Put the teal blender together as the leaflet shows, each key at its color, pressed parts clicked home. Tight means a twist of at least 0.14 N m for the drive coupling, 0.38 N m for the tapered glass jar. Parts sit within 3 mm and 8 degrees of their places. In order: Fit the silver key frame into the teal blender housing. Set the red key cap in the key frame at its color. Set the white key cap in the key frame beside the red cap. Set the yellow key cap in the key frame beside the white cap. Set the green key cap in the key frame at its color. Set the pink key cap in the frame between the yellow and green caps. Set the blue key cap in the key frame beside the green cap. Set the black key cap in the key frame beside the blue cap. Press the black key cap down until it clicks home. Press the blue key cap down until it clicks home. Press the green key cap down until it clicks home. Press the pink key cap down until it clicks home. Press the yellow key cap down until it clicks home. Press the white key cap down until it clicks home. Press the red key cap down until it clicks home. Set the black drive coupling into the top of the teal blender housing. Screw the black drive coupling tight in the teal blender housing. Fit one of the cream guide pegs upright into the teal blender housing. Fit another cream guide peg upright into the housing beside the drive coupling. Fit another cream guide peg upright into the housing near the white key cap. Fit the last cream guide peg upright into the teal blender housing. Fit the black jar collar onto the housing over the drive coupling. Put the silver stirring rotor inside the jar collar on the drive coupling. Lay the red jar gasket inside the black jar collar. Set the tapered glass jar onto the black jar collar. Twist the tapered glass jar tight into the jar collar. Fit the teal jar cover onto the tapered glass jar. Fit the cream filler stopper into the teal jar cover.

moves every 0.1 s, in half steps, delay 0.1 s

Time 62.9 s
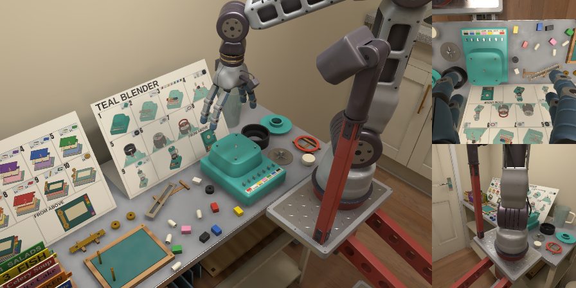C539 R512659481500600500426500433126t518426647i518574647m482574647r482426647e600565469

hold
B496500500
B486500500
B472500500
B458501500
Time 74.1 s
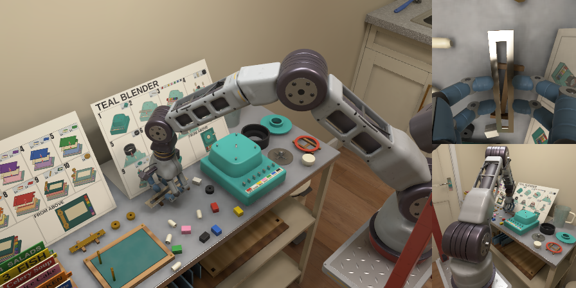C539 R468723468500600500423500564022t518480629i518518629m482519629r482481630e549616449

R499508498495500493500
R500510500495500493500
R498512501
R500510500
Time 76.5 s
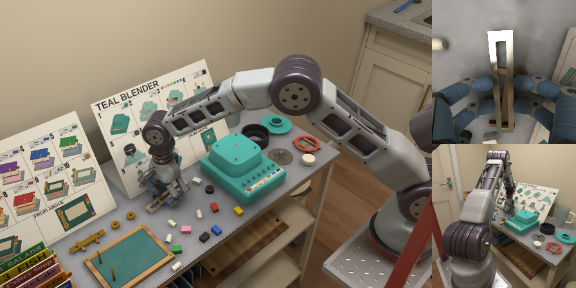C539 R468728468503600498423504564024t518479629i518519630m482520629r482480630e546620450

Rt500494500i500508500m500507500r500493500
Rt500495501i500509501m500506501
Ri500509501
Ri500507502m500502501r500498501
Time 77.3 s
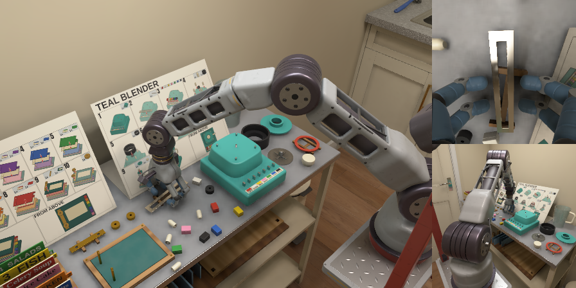C539 R468727468503600498423503564042t518472630i518530630m482527630r482472631e546619450

R500468500i500499500
R500464500i500497499
R500470500i500496499
R500482500
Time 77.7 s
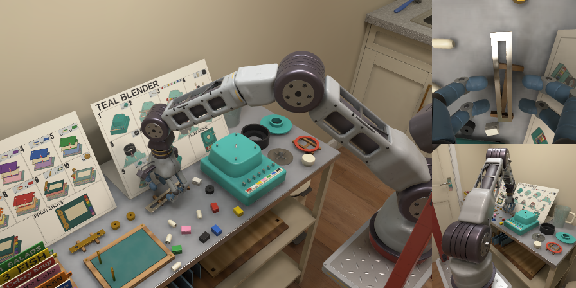C539 R468722468503600498423503564042t518472630i518531631m482528630r482472631e548617450

R500492500
hold
hold
R500486500
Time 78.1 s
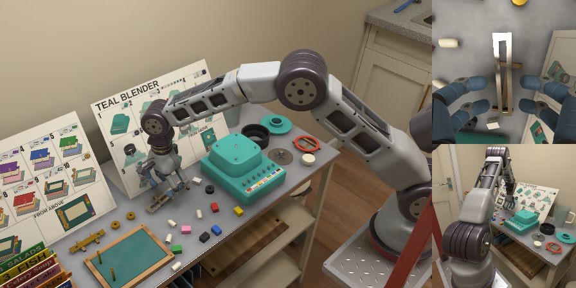C539 R468719468503600498423504564040t518472630i518528631m482528630r482472631e548616449

R498468501
R498446501
R500432500
R502430499
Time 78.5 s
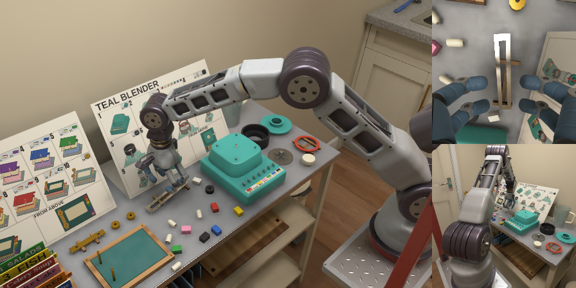C539 R468711468503600498423503564040t518472630i518528631m482528630r482472631e551613449

R500442500
R500462500
R498476501
hold
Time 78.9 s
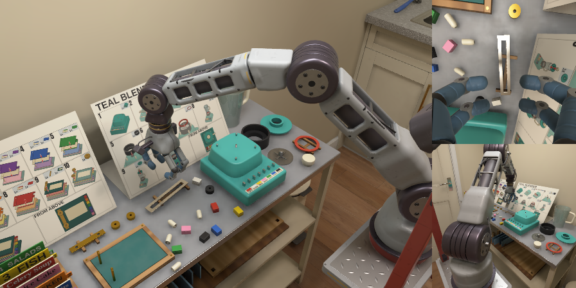C539 R468700468503600498423503564040t518472630i518528631m482528630r482472631e553610448

R500498500
hold
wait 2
Rt500490506i500509506m500510506r500491506
Rt500468510i500534512m500534512r500466512
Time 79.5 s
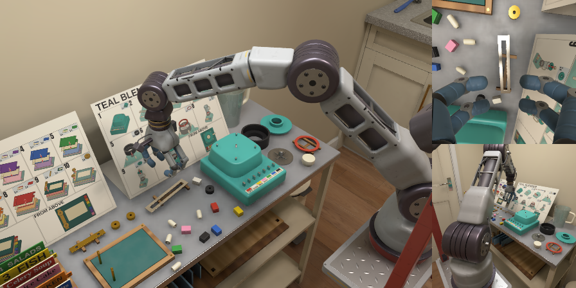C539 R468699468503600498423504564040t518472630i518528631m482528630r482472631e554610448

Rt500445503i500559504m500559504r500441504
Rt500445493i500560492m500560492r500440492
Rt500460487i500538488m500538488r500461487
Rt500481490i500518489m500518489r500482489
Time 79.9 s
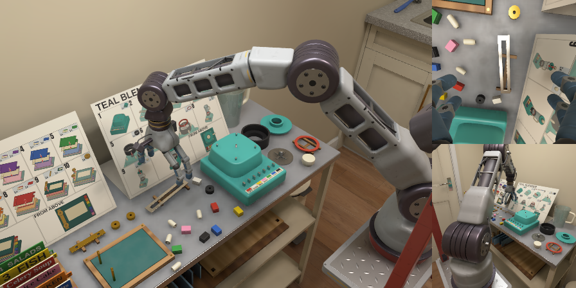C539 R468699468503600498423504564126t518418637i518584639m482584639r482416639e554610448

Ri500507495m500506495
hold
R500498500t500502502i500497502m500498502r500501501
R500484500t500505505i500494504m500494504r500506504
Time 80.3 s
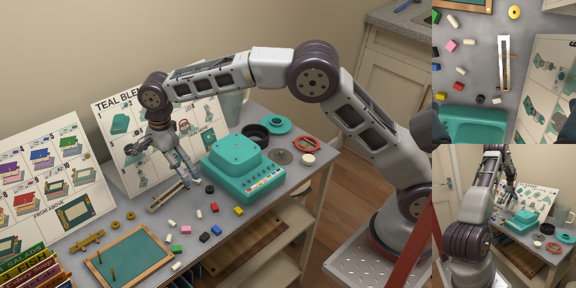C539 R468699468503600498423504564126t518399627i518602629m482600630r482399629e554610448

R498474501500492500500m500494503
R495486503502464503500t500504503i500495503m500496502r500505503
R493512507505434507500t500505503i500495502m500497501r500505502
R493530507505416507500t500505503i500496502m500497502r500503502
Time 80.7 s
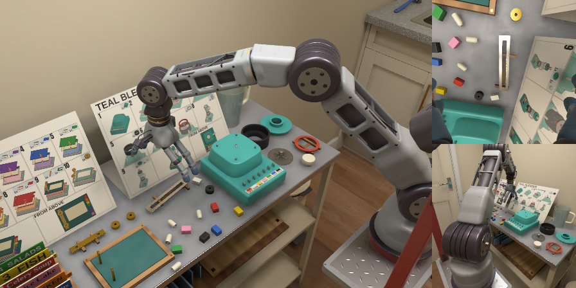C539 R467696469502600499417502555126t518404632i518596633m482594634r482404633e554609448

R493538505506412505500t500501501i500499500m500499501r500500499
R495542503509410506500t500499500i500497502m500497502r500503502
R498542504511410505500t500504502i500490505m500491505r500510505
R496542505511412505500t500501501i500501500m500500499r500501501
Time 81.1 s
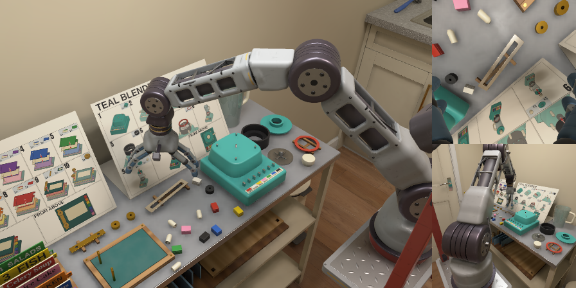C539 R466705470496600504401496486126t518407634i518591635m482591636r482408635e554609447

R495542503512416504500i500503498m500503498
R497540502511428502500
R498536501510444500500
R499528503507462500500r500499499
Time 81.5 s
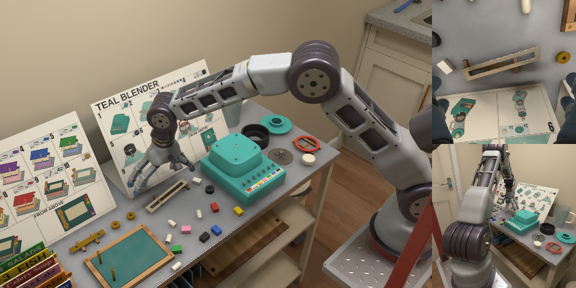C539 R465712471490599508422497438126t518408635i518591635m482591635r482409636e553610447

R500518500504478499500
R500508500503490501500
hold
R500500500
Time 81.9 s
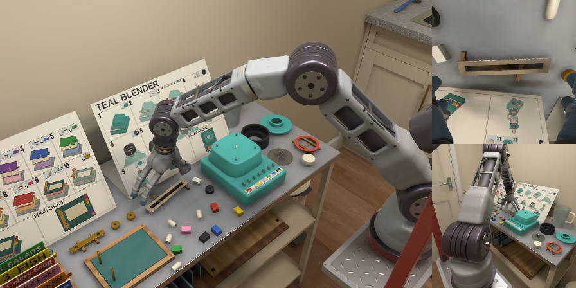C539 R464717471489599510436500423126t518408635i518591635m482592635r482408635e553611447

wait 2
R500506500
R500516500
R500526500
R502532499
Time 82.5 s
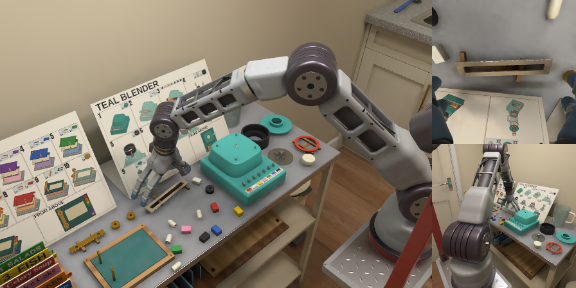C539 R464718471489599510436500423126t518408635i518591635m482592635r482408635e552611447

R502532499
R500528500
R500520500
R500512500
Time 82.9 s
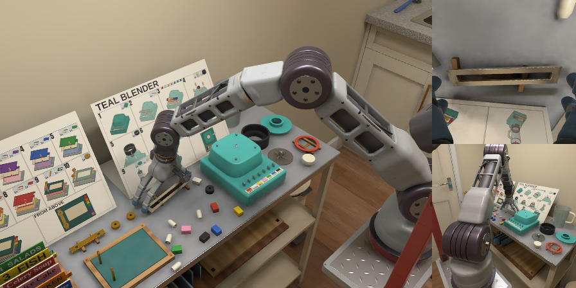C539 R465725471489599510436500423126t518408635i518591635m482592635r482408635e550614448

hold
hold
hold
Rt500504503i500497503m500496503r500503503
Rt500506504i500496504m500495504r500505504
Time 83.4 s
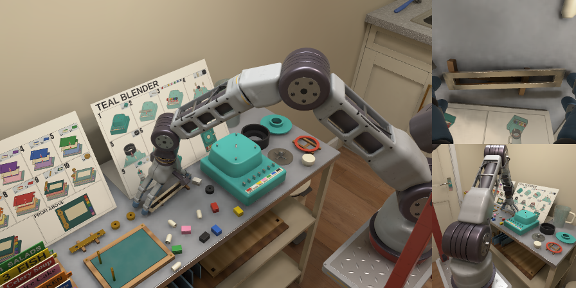C539 R465726471489599510436500423126t518408635i518591635m482592635r482408635e549614448

Rt500505504m500495504r500506504
Rt500504503i500494504m500495504r500507504
Rt500501501i500497502m500498502r500502502
Rt500503501i500493503m500495502r500505502
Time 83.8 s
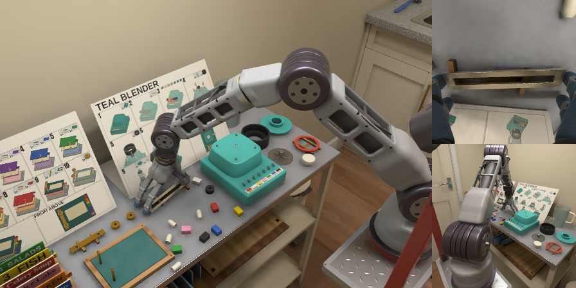C539 R465726471489599510436500423126t518414639i518587639m482586640r482415640e549614448

Rm500495502r500504502
Rt500505503i500492504m500494503r500506503
hold
hold
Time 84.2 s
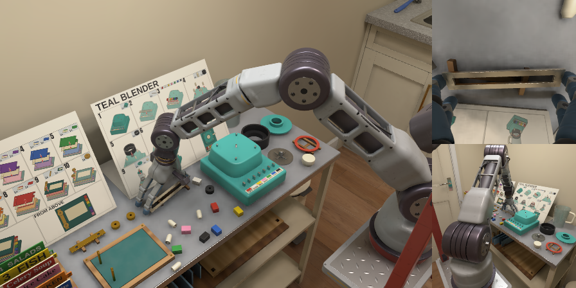C539 R465726471489599510436500423126t518414640i518585639m482580643r482421643e550614448

Rt500505502i500494503
R500492500
R500476500
R506450501
R517420503498502501500
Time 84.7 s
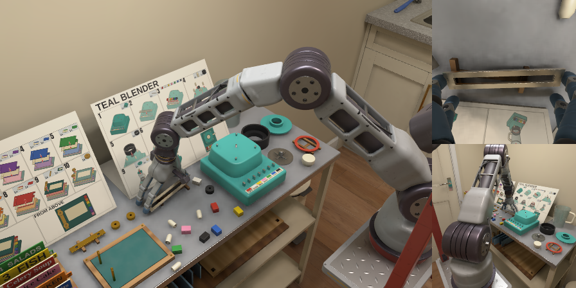C539 R465724471489599510436500423126t518415640i518586639m482579643r482422643e550613447

R536406507
R558408511499504498500
R575418514501506497500
R589430516500506500500
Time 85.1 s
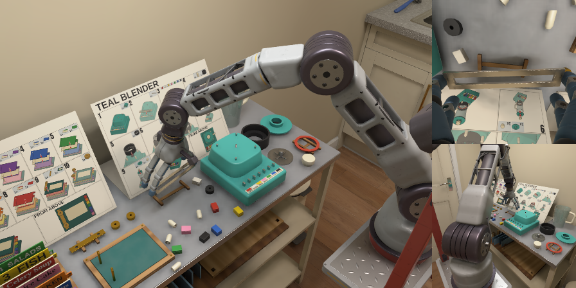C539 R474704473489599510434500425126t518415640i518586639m482579643r482422643e565599446

R597444518500506500500
R603456519499506498500
R607468518501506497500
R610478518501506497500
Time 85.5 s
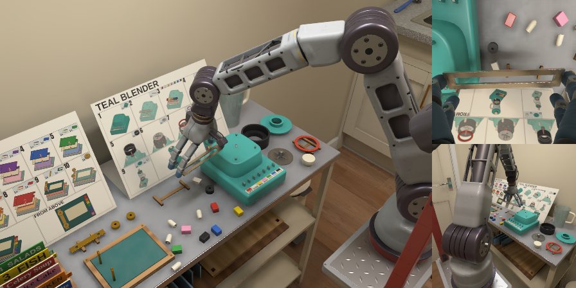C539 R493693476489599510431499427126t518415640i518586639m482579643r482422643e580589445

R610492518499506498500
R611508520499506498500
R606528519502506499500
R593548515502504499500
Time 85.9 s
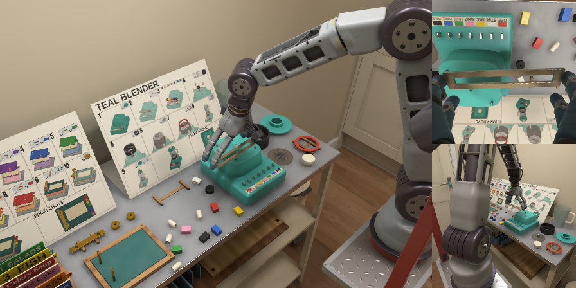C539 R517692480489599510428499431126t518415640i518586639m482579643r482422643e598581444

R571562511499504498500
R543566506
R521554502
R510536500
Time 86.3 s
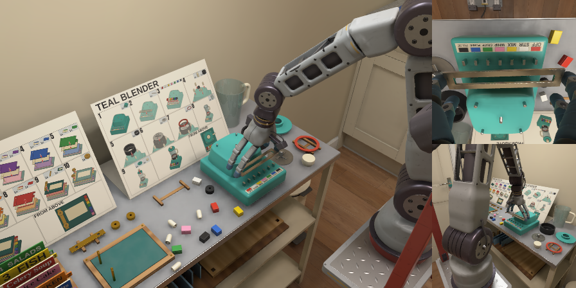C539 R532704483490599510426499433126t518415640i518586639m482579643r482422643e602580445

R504520499
hold
hold
hold
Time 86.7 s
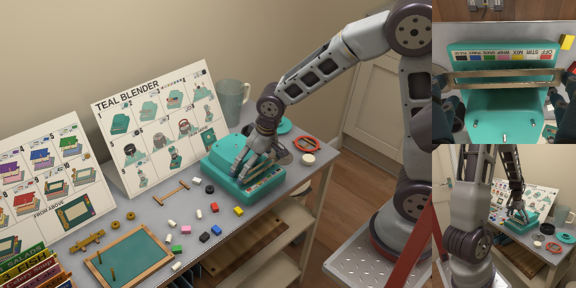C539 R533709483490599510426500433126t518415640i518586639m482579643r482422643e599581446

R498504501500502500500
R500510500
R500516500503502501500
R502518499
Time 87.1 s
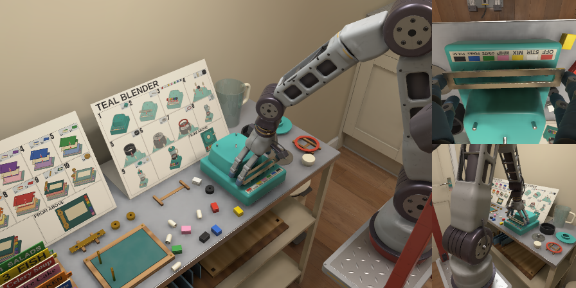C539 R533711483490599511425500433126t518415640i518586639m482579643r482422643e598581446

R502518499501502502500
R500516500
R500512500
R500506500
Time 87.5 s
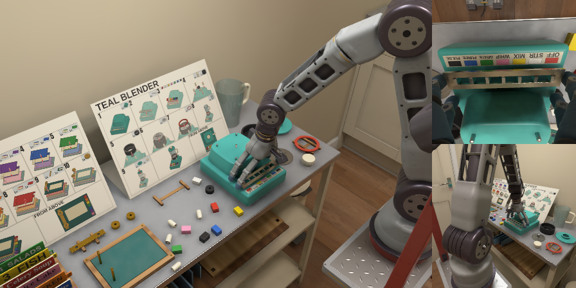C539 R533714483490599512425500434126t518415639i518586639m482579643r482422643e596582448

R500502500
hold
hold
Rt500503502i500497502
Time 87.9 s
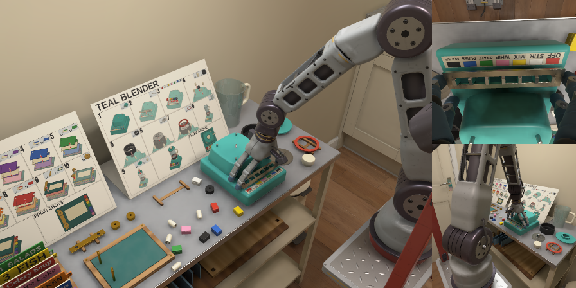C539 R533715483490599512425500434126t518415639i518586639m482579643r482422643e596582448

Rt500500501i500500501
Rt500499500i500501500m500501500r500499500
Rt500499499i500500499m500501499r500499499
Rt500499499i500501499m500502499r500498499
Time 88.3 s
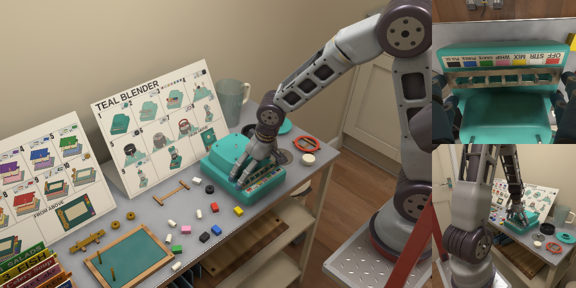C539 R533715483490599512425500434126t518413639i518587639m482579643r482421643e596582448

Rt500498498i500502498m500502498r500498498
Rt500494495i500506495m500506496r500494496
Rt500492493i500510493m500511493r500489493
Rt500495496i500506496m500511493r500489494
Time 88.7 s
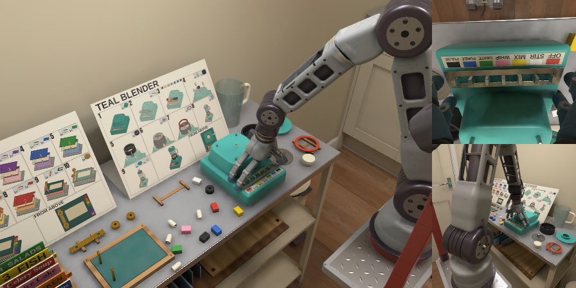C539 R533715483490599512425500434126t518408634i518592635m482585639r482415639e596582448

Rt500499499i500502499r500492495
Rt500501501i500498501
hold
R500494500
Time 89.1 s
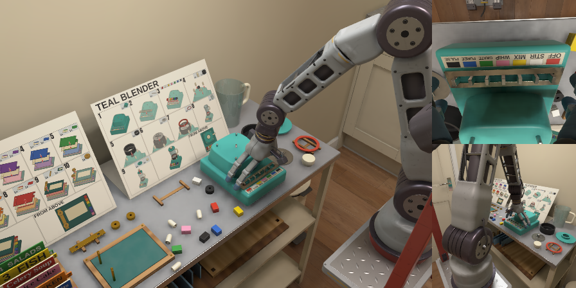C539 R533715483490599512425500434126t518407633i518594634m482592635r482407634e596582448

R500486500
R500482500
R500484500
R500488500
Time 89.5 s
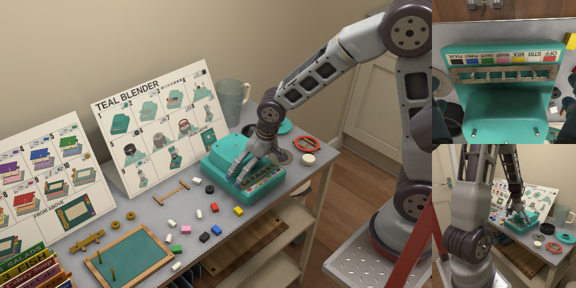C539 R533712483489599512425500434126t518407634i518593634m482592634r482407634e597581447

hold
hold
hold
R500492500t500504503i500496503m500496503r500504503
R500482500500502500500t500507505i500493505m500493505r500507505
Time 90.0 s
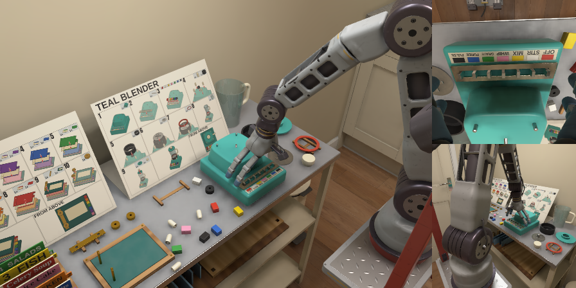C539 R533711483490599512425500434126t518407634i518593634m482592635r482407634e598581446

R495470496499510498500t500510507i500490507m500490507r500510507
R490464492498518497500t500510507i500489507m500489507r500511507
R483466485498528497500t500510506i500488507m500489507r500512507
R479474480498538497500t500509506i500489506m500489506r500511506
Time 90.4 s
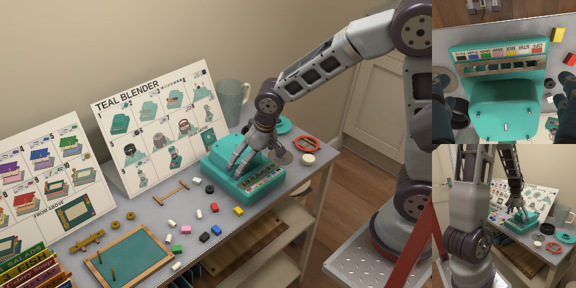C539 R532704482492599512419500442126t518419642i518582642m482581642r482418642e601580444

R474482477498542497500t500508504i500490504m500489504r500510504
R474486477498542497500t500507502i500491502m500489502r500509502
R474492477498542497500t500507500i500490500m500489500r500510500
R475496478499542496500t500506500i500490500m500490500r500510500
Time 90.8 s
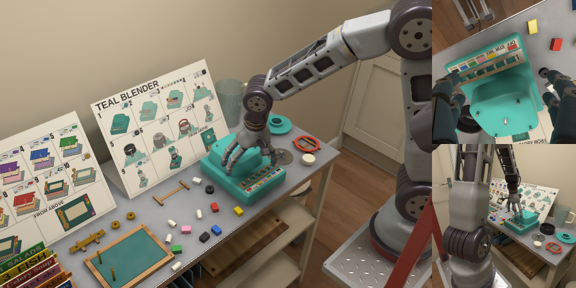C539 R527700477498599512405502470123t518430647i518568647m482567647r482432647e599581443

R475498478499544496500t500506500i500490500m500490500r500510500
R475498478501544497500t500507500i500490500m500490500r500510500
R476502480502544496500t500509500i500489500m500490500r500511500
R476502480502544496500t500509500i500489500m500490500r500511500
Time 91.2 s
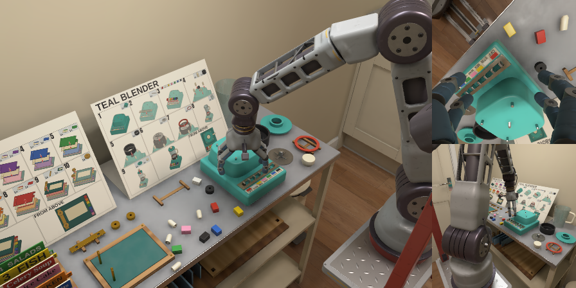C539 R522700472505599512400505502101t518439647i518555647m482554647r482445647e593583442

R476504480502544496500t500509500i500489500m500489500r500511500
R479504480502542496500t500508500i500489500m500489500r500511500
R479508480504542495500t500508500i500488500m500489500r500511500
R479508480507544495500t500509500i500488500m500489500r500512500
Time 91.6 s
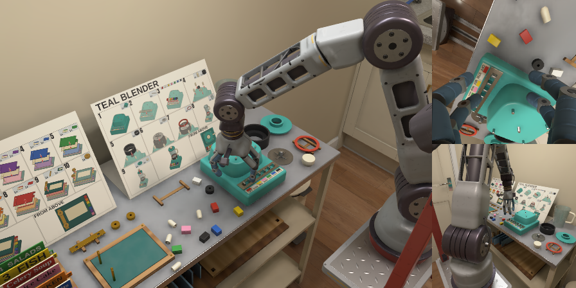C539 R517701467513599511408508538073t518451647i518540647m482539647r482460647e584586442

R478510479507544495500t500509500i500488500m500489500r500512500
R479512480507544495500t500509500i500489500m500489500r500512500
R477516482508542497500t500509500i500495500m500494500r500505500
R477518482508542497500t500510500i500495500m500495500r500505500
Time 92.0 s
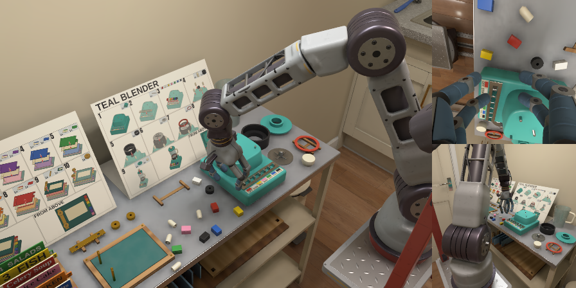C539 R512703463520597511425508566048t518463647i518528647m482527647r482473647e577590441

R480520482509542496500t500510500
R481526484509542496500t500506500
R484530484509542496500t500506500
R486534487509540496500t500504498i500494498m500494498r500506498
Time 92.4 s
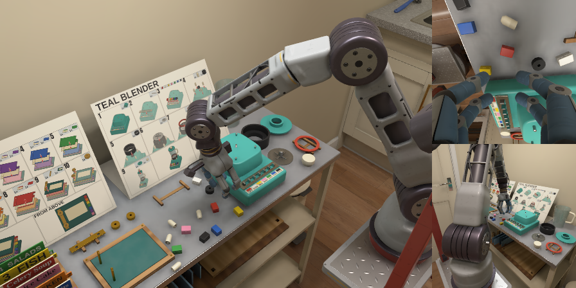C539 R509708460526596511446505584036t518472647i518525647m482525647r482475647e571594440

R490534492509532496500t500502500i500500499m500500499r500500499
R495530496508522497500i500501500m500501500r500499500
R498520497504514499500
R499510498503508501500
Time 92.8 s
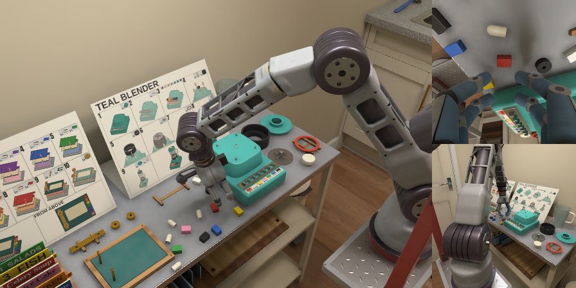C539 R507714458531595510466501594032t518475647i518524646m482524646r482476646e564599440

R500504500
R500502500
hold
hold
R500506500
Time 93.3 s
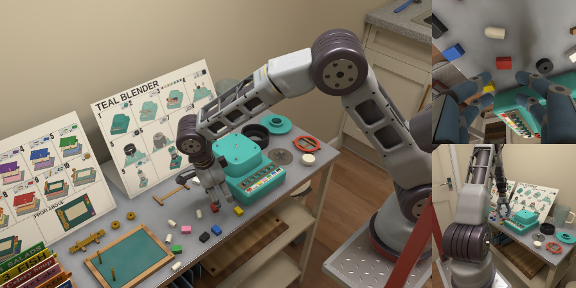C539 R507715458531595511468500595033t518475647i518524646m482524647r482476646e563600440

R500514500
R499524503
R499530503
R501530502
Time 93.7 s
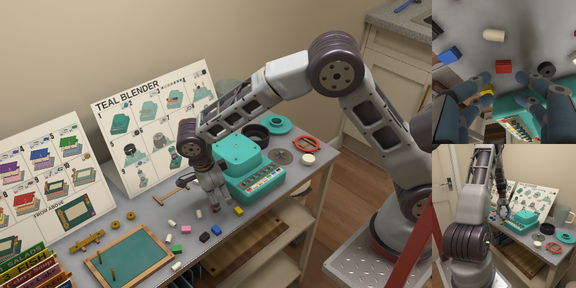C539 R507720458531595511468500595033t518475647i518524646m482524647r482476646e560602441

R500524500
R500518500
R500510500
R500504500
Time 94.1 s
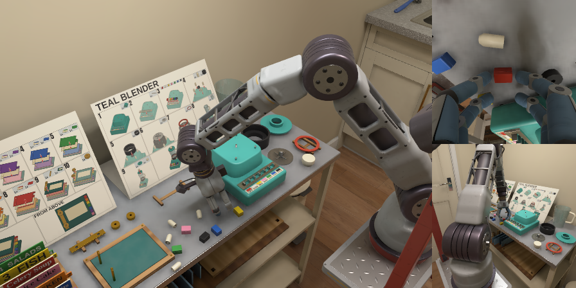C539 R507724458531595511468500595033t518475647i518524646m482524647r482476646e559603441

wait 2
Rt500503499i500499500m500498500r500501500
Rt500506499i500496500m500495500r500504500
Rt500506500m500495500
Rt500504500i500496500m500495500r500504500
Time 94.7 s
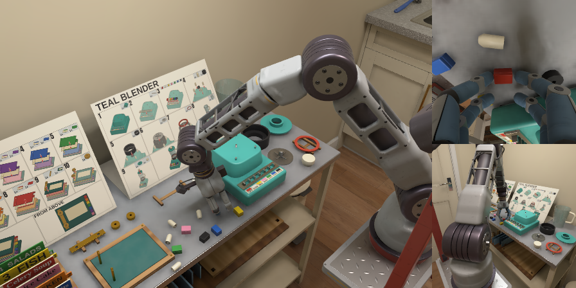C539 R507724458531595511468500595027t518479646i518522646m482521647r482478646e559604441

Rt500503500i500496500m500496500r500504500
Rt500501500i500499500m500499500r500501500
Rt500508497i500489496m500490496r500509497
Rt500515494i500480492m500481492r500518493
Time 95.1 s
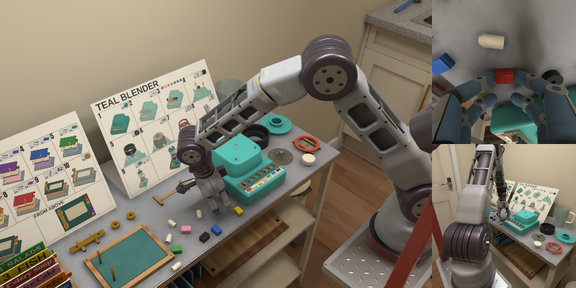C539 R507724458531595511468500595022t518482647i518520646m482516646r482483646e559604441

Rt500518492i500474489m500477489r500523490
Ri500475489m500485492r500515492
Rt500517493i500475490m500489495r500511495
Rt500516494i500477491m500491496r500509496
Rt500515494i500479492m500493497r500508497
R500498500t500514495i500480493m500494498r500506498
R502484499t500513495i500482493m500495498r500505498
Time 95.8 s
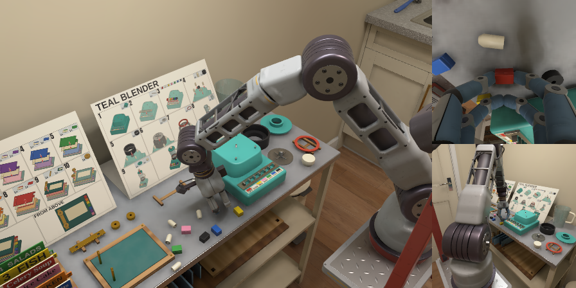C539 R507724458531595511468500595020t518483646i518519646m482505642r482493642e559603441

R506464501501496502500t500512496i500483494m500496499r500504499
R521442510507484507500t500510496i500485494m500498499r500502499
R543428519516472513500t500509497i500486496m500499500r500501500
R563428527523464516500i500487496m500501500r500499500
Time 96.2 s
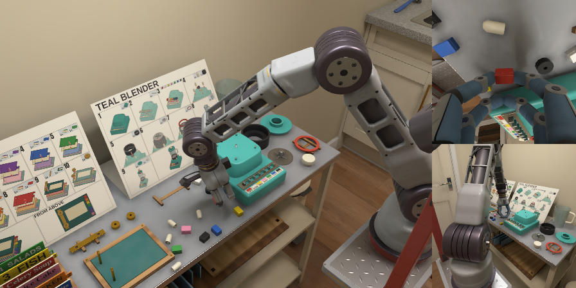C539 R512713461524595519458492590021t518483646i518519646m482506642r482492643e570594439

R572442533527460515500t500508497i500488496
R569462533525466512500t500507498i500489497m500501501
R557478526517474507500m500501501r500499501
R540492519512484504500r500499500
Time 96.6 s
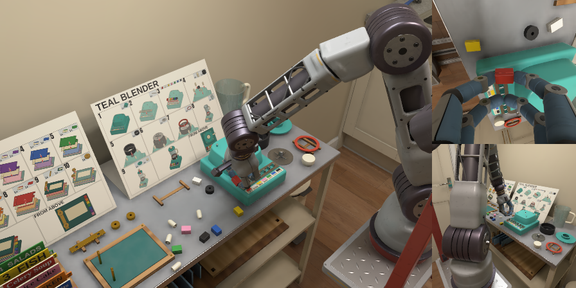C539 R524704467509592538440475576021t518482647i518520647m482507643r482491643e586585435

R525498512508492502500i500490497m500501500
R511502505t500507498i500491498m500502501r500498501
R504500502t500506498i500492498m500503501r500497501
Rt500505498i500493498r500497501
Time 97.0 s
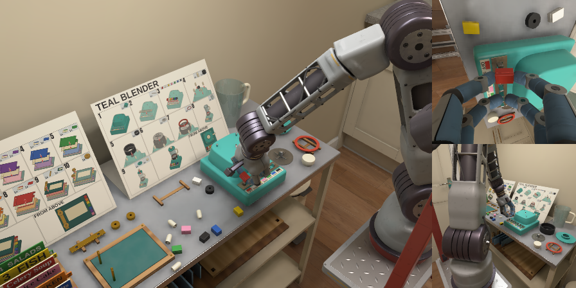C539 R528704470505590542436470571021t518482647i518520647m482508644r482490644e593582435

Rt500504499i500493498m500503501r500497501
Ri500494498r500497501
R501506502t500505498i500492497m500501500r500499500
R504512502499502503500m500499500r500501500
